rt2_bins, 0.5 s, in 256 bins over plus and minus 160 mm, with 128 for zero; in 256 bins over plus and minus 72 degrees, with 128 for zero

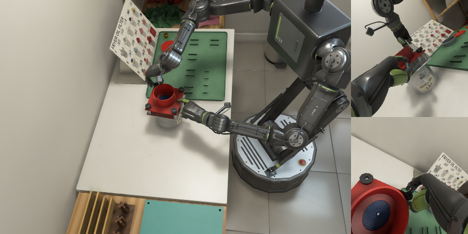R 625 -228 925, -1 0 -100, 68 -73 0, 28, tips 14 25 124, 24 68 125, 6 68 125, -10 40 64, -22 39 58. L 550 -51 875, 28 -51 -81, -40 71 -58, 0, tips 33 -78 95, 29 -110 121, 5 -40 64, -10 -38 58, -22 -37 55. Base. Camera 823 773 2087, -15 -55 -82, -92 38 -9

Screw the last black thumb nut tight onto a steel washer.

0 127 128 129 129 128 185 178 129 128 128 128 129 128 128 129 128 128 128 129 129 128 129 128 128 128 128 128 128 255 128 128 128 128 129 128 128 128 128 128 128 128 128 128 128 128 128 128
